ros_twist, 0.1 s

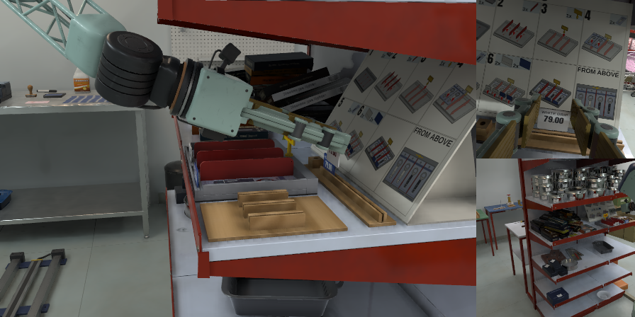R 1023 -656 422, 94 0 -34, 0 -100 1, 48. Base. Camera 745 -1328 599, 18 94 -29, 98 -18 0

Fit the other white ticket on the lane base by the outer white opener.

twist: {linear: {x: -0.175, y: 0.049, z: 0.015}, angular: {x: 0.00, y: 0.00, z: 0.00}}
gripper: {position: 0.039}
cmd_vel: {linear: {x: 0.000, y: 0.000}, angular: {z: 0.00}}
